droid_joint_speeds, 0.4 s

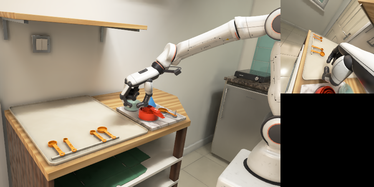R joints -5 6 111 37 51 -97, 591 190 979, 7 9 -99, 54 83 11, 5, tips 24 47 154, 25 86 157, 9 62 105, -14 57 94, -30 55 84. Torso joints 441. Base. Camera 13 876 1328, 60 -75 -30, -76 -64 9

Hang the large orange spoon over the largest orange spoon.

[-0.34, 0.78, -0.85, -0.29, 0.64, -0.60, 0.96, 0.000, 0.000, 0.000, 0.000, 0.000, 0.000, 0.000, 0.000, 0.000, 0.000, 0.000, 0.000, 0.000, 0.000, 0.000, 0.000, 0.000, 0.000, 0.000]
